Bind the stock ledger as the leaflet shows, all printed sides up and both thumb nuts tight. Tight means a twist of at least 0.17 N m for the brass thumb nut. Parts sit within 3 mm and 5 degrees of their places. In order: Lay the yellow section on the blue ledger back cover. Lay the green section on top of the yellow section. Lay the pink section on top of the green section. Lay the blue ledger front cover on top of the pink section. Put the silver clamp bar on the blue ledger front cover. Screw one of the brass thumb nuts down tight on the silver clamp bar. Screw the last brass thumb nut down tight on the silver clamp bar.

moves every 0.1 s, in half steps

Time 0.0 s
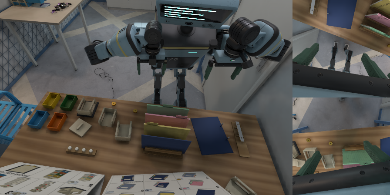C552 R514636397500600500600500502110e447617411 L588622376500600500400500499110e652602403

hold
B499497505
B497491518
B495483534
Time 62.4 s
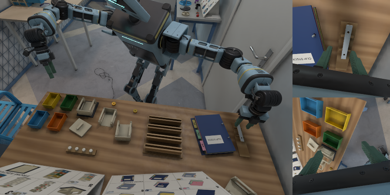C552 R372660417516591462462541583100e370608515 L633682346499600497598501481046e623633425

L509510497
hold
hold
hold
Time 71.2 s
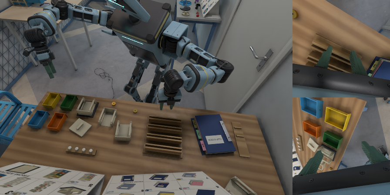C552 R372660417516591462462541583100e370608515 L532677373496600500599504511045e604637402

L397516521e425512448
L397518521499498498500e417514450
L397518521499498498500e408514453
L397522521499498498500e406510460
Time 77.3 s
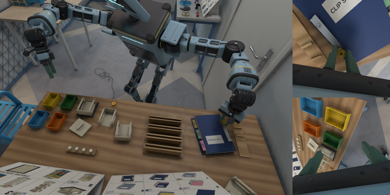C552 R372660417516591462462541583100e370608515 L613686355500600500431500573022e626626431

L500514500
hold
hold
L498502501500544500500e501508502
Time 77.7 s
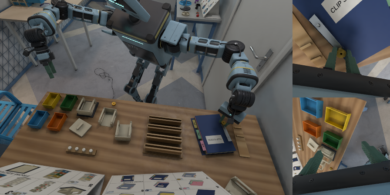C552 R372660417516591462462541583100e370608515 L613688355500600500434500575022e626626431

L498502501501588502500
L497502499501604502500
L499502498500606500500
L499502498500606500500
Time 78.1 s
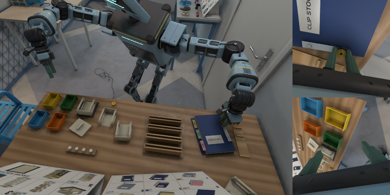C552 R372660417516591462462541583100e370609515 L613688355500600500506500600022e626626431

L499502498502606499500e501510496
L499502498502604499500
L499502498500604500500
L500502500500606500500
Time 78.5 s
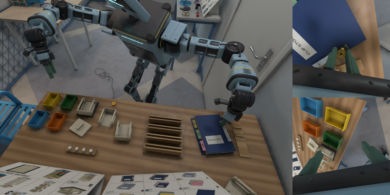C552 R372660417516591462462541583100e370608515 L613688355500600500576500566022e626627431

L499502498500606500500
L499502498500604500500
L499502498500604500500e500506500
L499502498500606500500
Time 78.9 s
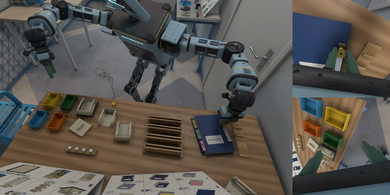C552 R372660417516591462462541583100e370608515 L613688355500600500600500492022e626627431

L499502498500606500500
L497502499502604499500
L497502499502604499500
L497502499500606500500e502510499
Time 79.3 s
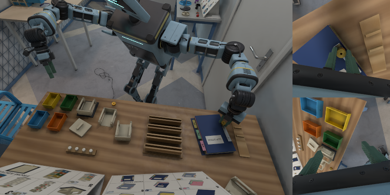C552 R372660417516591462462541583100e370608515 L613688355500600500564500423022e626627431

L497502499501606502500
L497502499501606502500
L498502501500606500500
L498502501502606499500
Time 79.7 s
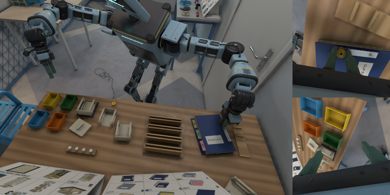C552 R372660417516591462462541583100e370608515 L613688355500600500489500401022e626628431

L498502501503604501500
L498502501503604501500
L498502501502606499500e500508500
L498502501502606499500
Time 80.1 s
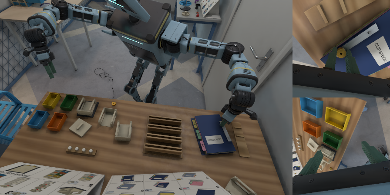C552 R372660417516591462462541583100e370608515 L613688355500600499421500438022e626628431

L498502501502604499500
L499502503502604499500
L499502503502598499500
L499502503502562499500
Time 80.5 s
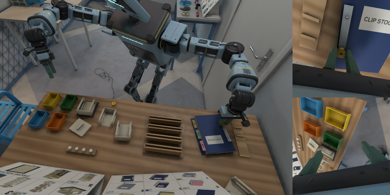C552 R372660417516591462462541583100e370608515 L613688355500600499400500506022e626628431

hold
hold
hold
L499502503502500499516
hold
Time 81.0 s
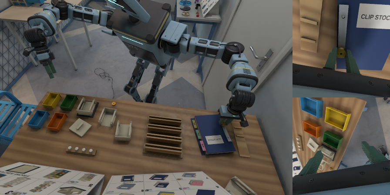C552 R372660417516591462462541583100e370608515 L613688355500600500401500510023e626628431

hold
L502500499
L502500499500476500500
L500498500500434500500e501504502
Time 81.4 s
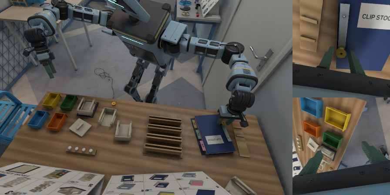C552 R372660417516591462462541583100e370608515 L613688355500600500400500503038e626628431

L500498500500406500500
L499498498500398500500
L500500500500396500500
L500500500499396498500e501502504
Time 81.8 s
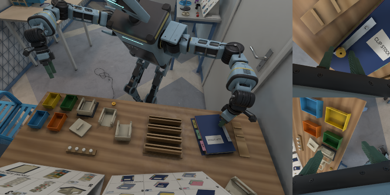C552 R372660417516591462462541583100e370609515 L612688355500600500424500435038e626628431

L500500500499396498500
L500500500500396500500
L500500500498396501500
L500500500498398501500e501500504
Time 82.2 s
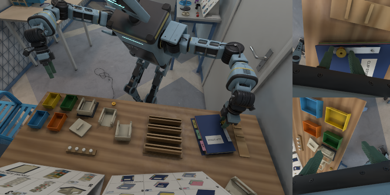C552 R372660417516591462462541583100e370609515 L612688355500600500493500400038e626627431

L500500500500398500500
L500500500500396500500
L500500500500396500500
L500500500500396500500e501502502
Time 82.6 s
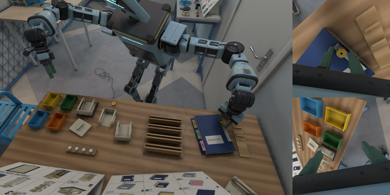C552 R372660417516591462462541583100e370609515 L612688355500600500565500424038e626627431

L500500500500396500500
L500500500500398500500
L502500499499398498500
L500500500499396498500e501502504
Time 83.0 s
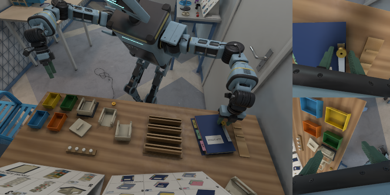C552 R372660417516591462462541583100e370609515 L613688355500600500600500493038e626627431

L500500500500396500500
L500500500500396500500
L500500500500396500500
L500500500498398501500e503504501
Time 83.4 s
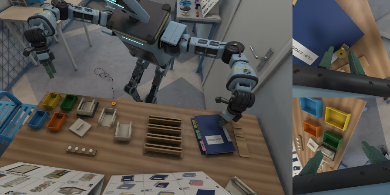C552 R372660417516591462462541583100e370609515 L612688355500600500575500566038e626627431

L500500500500398500500
L500500500500396500500
L500500500499396498500
L500500500499396498500
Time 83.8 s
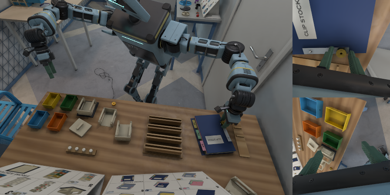C552 R372660417516591462462541583100e370608515 L613688355500600500507500600038e626627431

L500500500500396500500
L500500500500396500500e500504500
L500500500500420500500
L500500500500462500500
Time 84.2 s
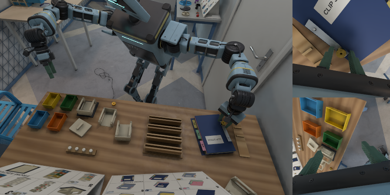C552 R372660417516591462462541583100e370608515 L612688355500600500440500580038e626627431

hold
L500500500
L500500500500502500462
hold
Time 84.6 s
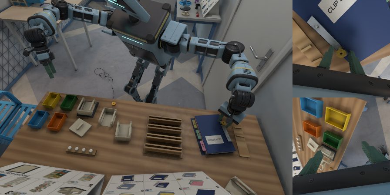C552 R372660417516591462462541583100e370608515 L613688355500600500437500577036e626627431

hold
hold
hold
hold
L500500500500522500500
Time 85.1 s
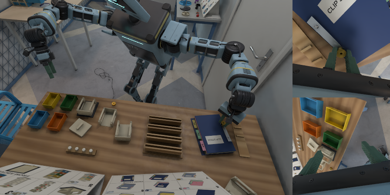C552 R372660417516591462462541583100e370608515 L613688355500600500437500577022e626627431

L500500500500564500500
L500500500501594502500
L500500500501602502500
L500500500500604500500e501504502
